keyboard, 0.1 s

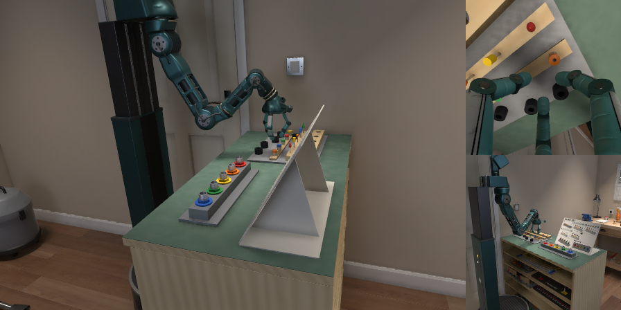R 148 374 1284, 0 100 0, -100 -1 -5, 39, tips 0 -28 152, 24 14 152, -24 14 153. Base. Camera 1332, -2 33 94, 100 7 0

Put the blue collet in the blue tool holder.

> d7 f2 w12 q1
